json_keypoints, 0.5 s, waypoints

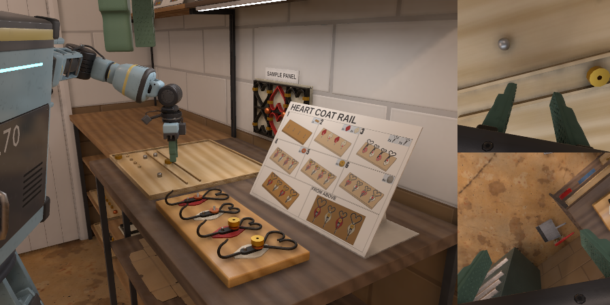R 380 -336 458, 0 0 -100, 0 100 0, 110. L 305 574 64, 0 -1 -100, 1 100 -1, 42. Base. Camera 453 -714 457, 3 96 -29, 100 -4 -2
{"right": {"points": [379.4, -336.1, 578.0, 379.9, -400.6, 457.8, 379.7, -270.6, 458.3]}, "left": {"points": [305.0, 575.1, 184.2, 305.2, 605.5, 64.0, 304.8, 543.1, 64.4]}, "base": [0.0, 0.0, 0.000]}

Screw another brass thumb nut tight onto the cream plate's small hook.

{"right": {"points": [379.5, -335.9, 578.0, 379.9, -400.6, 457.8, 379.7, -270.6, 458.2]}, "left": {"points": [271.9, 657.2, 173.0, 258.1, 685.1, 52.9, 286.6, 629.5, 53.0]}, "base": [0.0, 0.1, 0.000]}
